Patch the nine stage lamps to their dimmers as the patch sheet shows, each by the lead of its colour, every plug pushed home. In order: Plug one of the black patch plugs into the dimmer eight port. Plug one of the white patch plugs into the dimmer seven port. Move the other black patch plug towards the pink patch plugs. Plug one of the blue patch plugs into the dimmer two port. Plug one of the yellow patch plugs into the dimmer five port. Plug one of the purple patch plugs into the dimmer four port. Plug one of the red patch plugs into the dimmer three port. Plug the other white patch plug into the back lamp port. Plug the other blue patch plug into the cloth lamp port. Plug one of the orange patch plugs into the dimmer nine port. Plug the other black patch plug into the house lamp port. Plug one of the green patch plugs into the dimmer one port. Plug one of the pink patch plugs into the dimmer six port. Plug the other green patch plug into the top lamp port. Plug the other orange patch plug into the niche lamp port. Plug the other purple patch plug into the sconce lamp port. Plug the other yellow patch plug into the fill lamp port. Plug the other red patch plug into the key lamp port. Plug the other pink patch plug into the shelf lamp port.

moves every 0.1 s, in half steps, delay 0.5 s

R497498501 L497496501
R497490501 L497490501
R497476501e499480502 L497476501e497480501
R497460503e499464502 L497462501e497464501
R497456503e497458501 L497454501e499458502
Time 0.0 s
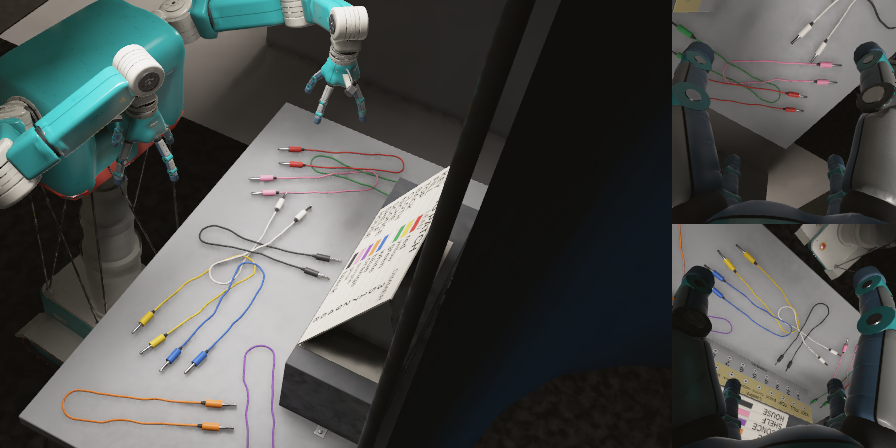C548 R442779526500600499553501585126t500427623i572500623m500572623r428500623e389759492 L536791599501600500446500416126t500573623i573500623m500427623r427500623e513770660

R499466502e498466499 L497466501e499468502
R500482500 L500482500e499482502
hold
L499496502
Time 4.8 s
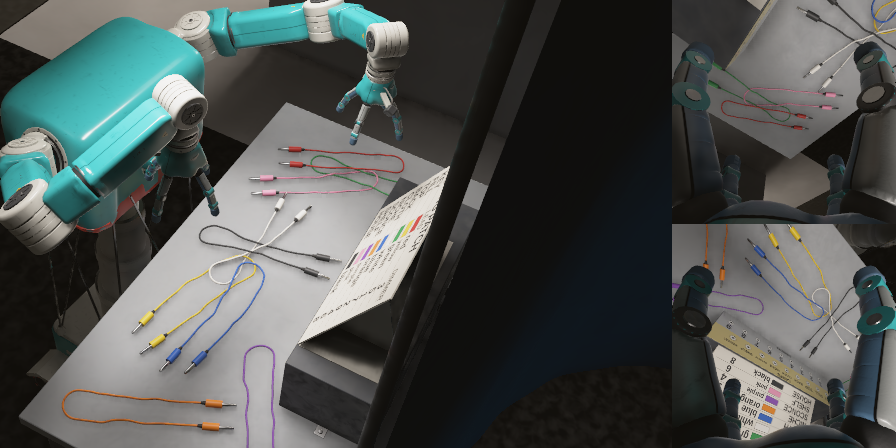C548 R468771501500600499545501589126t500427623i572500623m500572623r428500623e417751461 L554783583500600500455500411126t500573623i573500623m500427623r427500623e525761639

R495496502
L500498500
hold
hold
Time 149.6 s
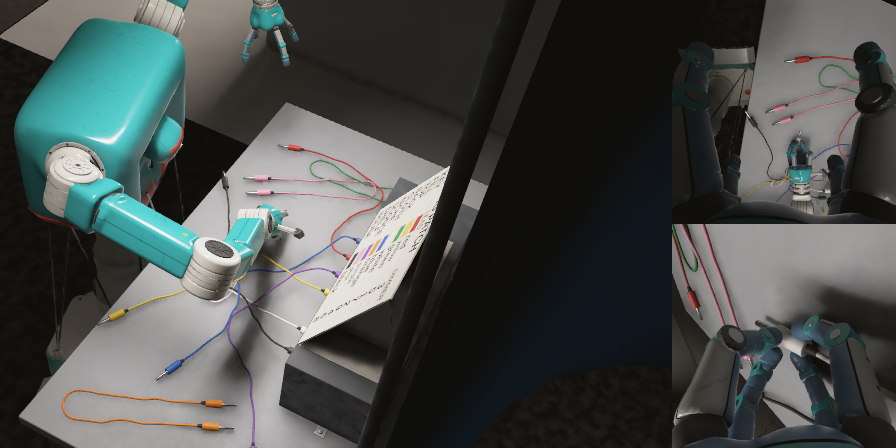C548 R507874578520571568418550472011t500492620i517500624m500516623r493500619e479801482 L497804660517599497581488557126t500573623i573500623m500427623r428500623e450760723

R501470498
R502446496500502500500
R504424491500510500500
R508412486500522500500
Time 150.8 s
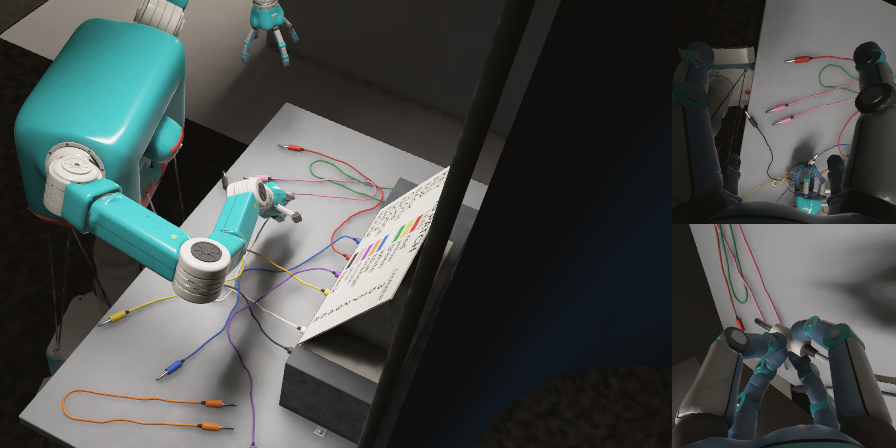C548 R513848571546571554414550508008t500494619i517500623m500515623r495500618e475794474 L497804660517599497581488557126t500573623i573500623m500427623r428500623e450760723

R529478473499558502500
R532482472499558502500
R532488472500558500500
R534492471498560499500
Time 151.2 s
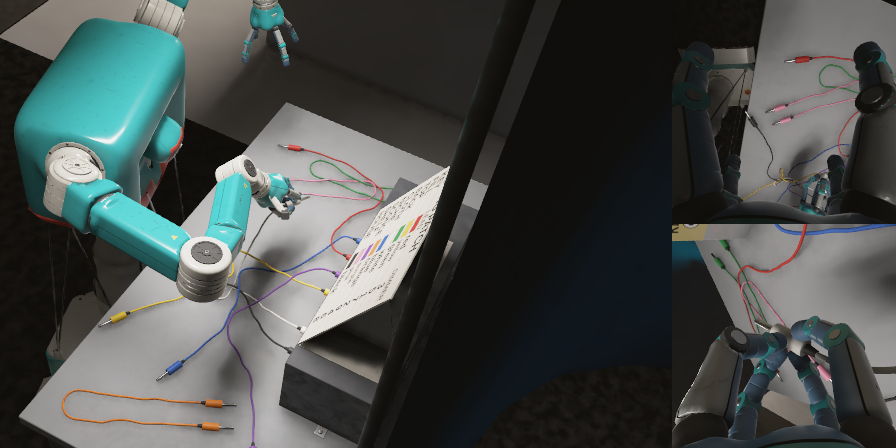C548 R518841566563571533423550540008t500494619i517500623m500515623r495500618e477795478 L497804660517599497581488557126t500573623i573500623m500427623r428500623e450760723

R491498507500486500500
hold
hold
hold
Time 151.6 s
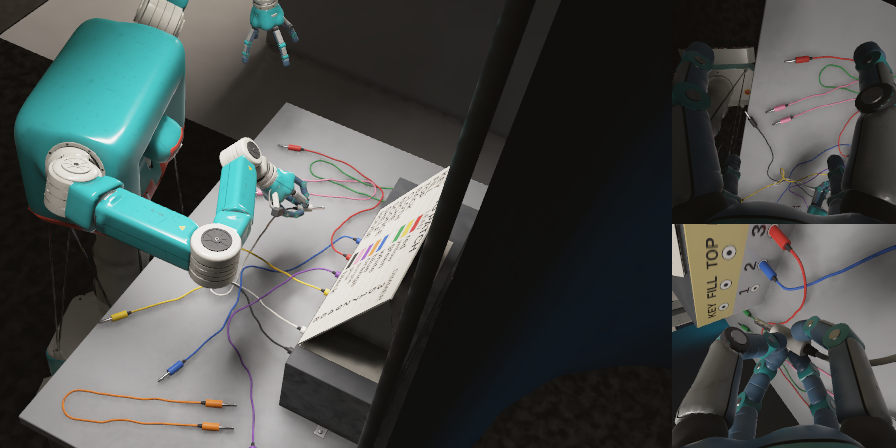C548 R526838558570571499451549572008t500494619i517500623m500515623r495500618e481794486 L497804660517599497581488557126t500573623i573500623m500427623r428500623e450760723

hold
hold
R497496501500498500500
R499496502498502499500
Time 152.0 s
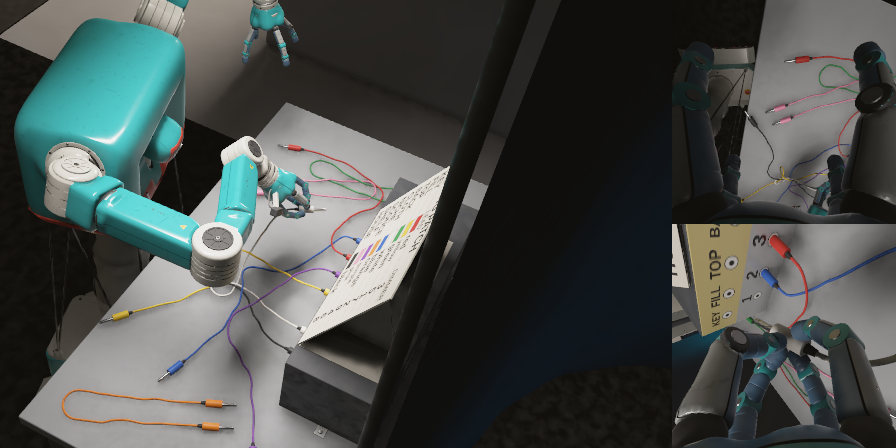C548 R524838560570571507443549566008t500494619i517500623m500515623r495500618e481794485 L497804660517599497581488557126t500573623i573500623m500427623r428500623e450760723

R514496493498524499500 L499498502
R528496480500546500500
R539498471499556502500
R542506468499556502500
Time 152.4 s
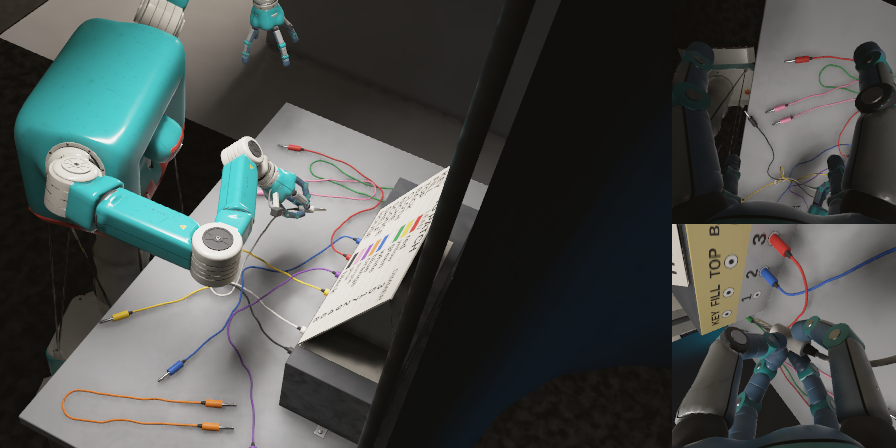C548 R524838560570571508442549565008t500494619i517500623m500515623r495500618e481794485 L497804660517599497581488557126t500573623i573500623m500427623r428500623e450760723

R547522466500546500500
R552536466500532500500
R545538472
R532532481
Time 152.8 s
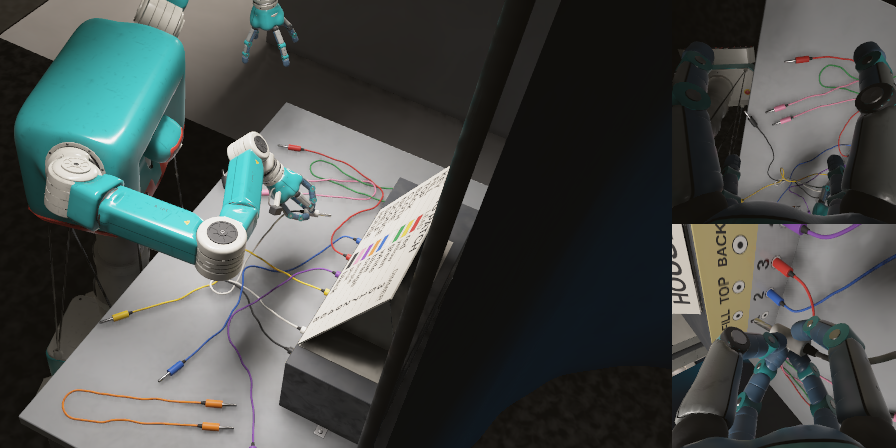C548 R531838555568572484467550580008t500494619i517500623m500515623r495500618e483795491 L497804660517599497581488557126t500573623i573500623m500427623r428500623e450760723

R515518491
hold
R498496499
hold
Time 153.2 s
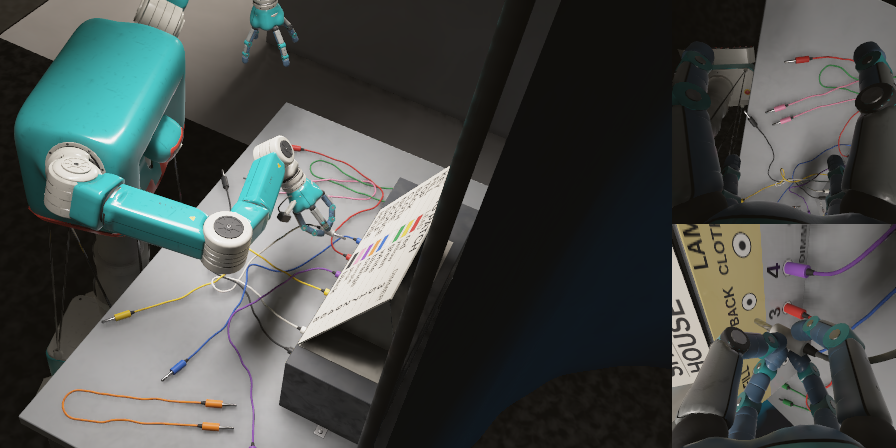C548 R540845548563572471483550585007t500494619i517500623m500514623r495500618e484799496 L497804660517599497581488557126t500573623i573500623m500427623r428500623e450760723

R498496499500502500500
hold
hold
hold
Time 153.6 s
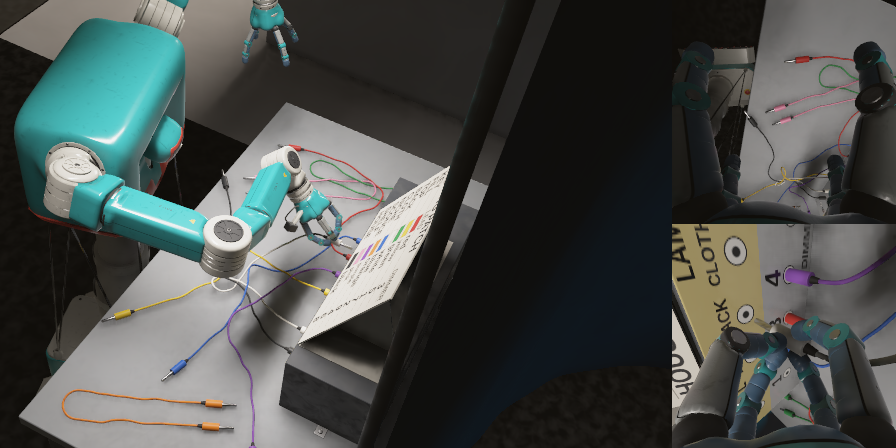C548 R542848547564572472482550585007t500494619i517500623m500514623r495500618e484801495 L497804660517599497581488557126t500573623i573500623m500427623r428500623e450760723

hold
R510496498502500501500
R520496494501500503500
R518496493501500503500
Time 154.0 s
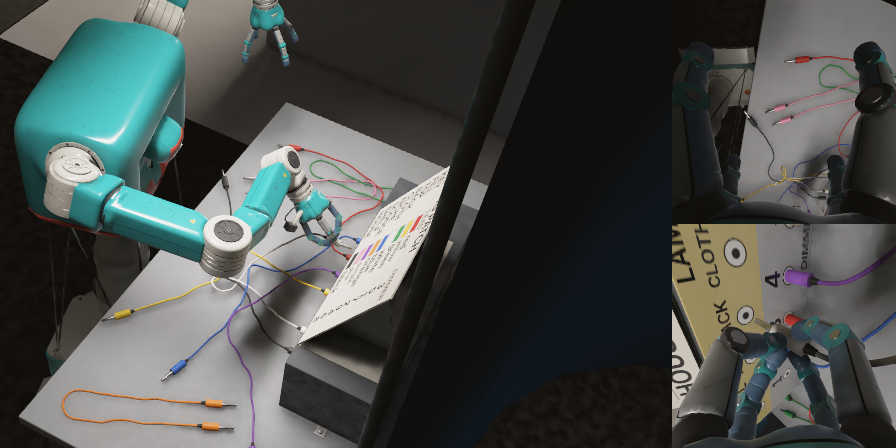C548 R542848547563572471483550585007t500494619i517500623m500514623r495500618e484801495 L497804660517599497581488557126t500573623i573500623m500427623r428500623e450760723

R512496497
R509496495
R508496497
R506496496
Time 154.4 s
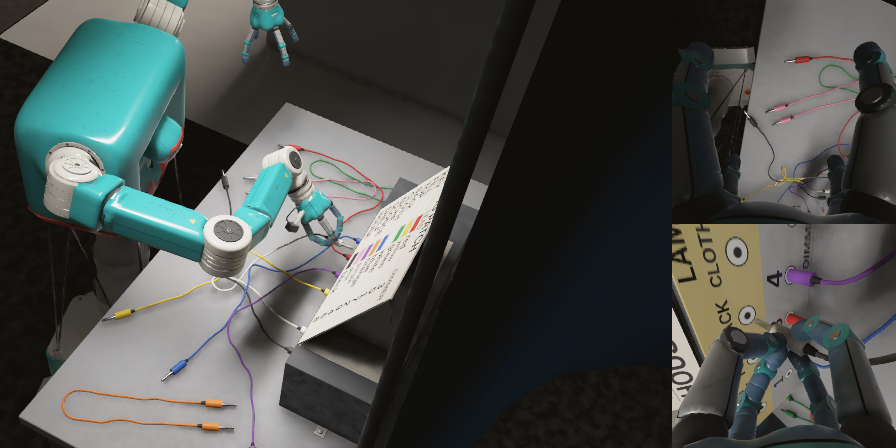C548 R545848546562573471482549585007t500494619i517500623m500514623r496500618e484800495 L497804660517599497581488557126t500573623i573500623m500427623r428500623e450760723

R505496498
hold
R502496501
R500496500
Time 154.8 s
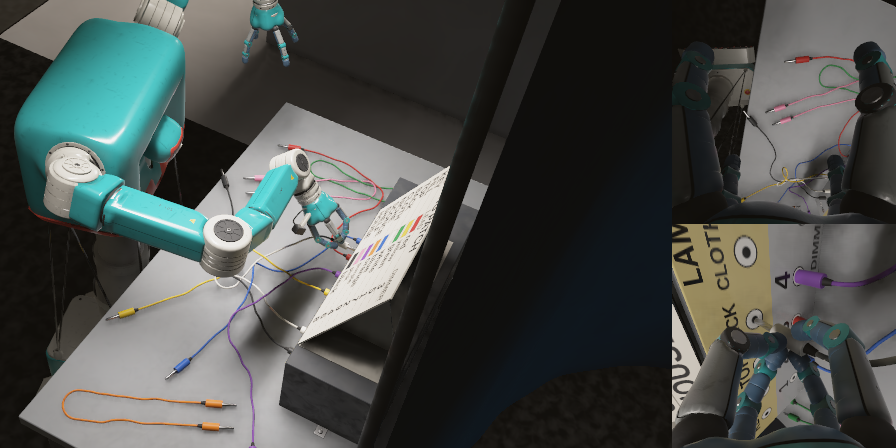C548 R547848545562573472482549586007t500494619i517500623m500514623r496500618e484800495 L497804660517599497581488557126t500573623i573500623m500427623r428500623e450760723

hold
hold
R506496496i471500482m500475483r513500490
R515496491t500510494m500474483r514500490
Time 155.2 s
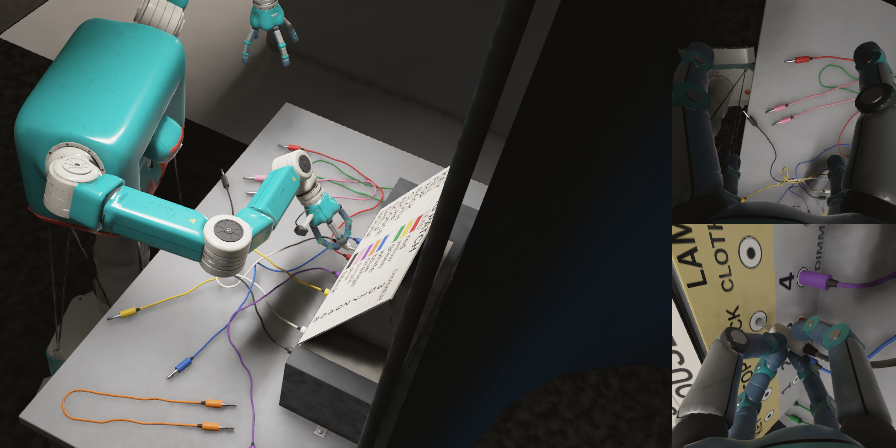C548 R548848545562573472482549586007t500494619i517500624m500514623r496500618e484800496 L497804660517599497581488557126t500573623i573500623m500427623r428500623e450760723

R521496487t500510493i471500481
R527496483i470500481m500474483
R531496483
R531496483
